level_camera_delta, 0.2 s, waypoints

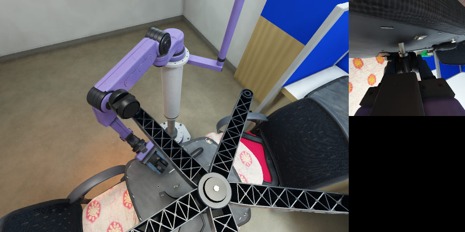R -40 761 213, 72 47 -50, 57 0 82, 53. Camera 870, 2 84 54, 100 -2 0

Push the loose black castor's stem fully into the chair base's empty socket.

R496461514501495502490
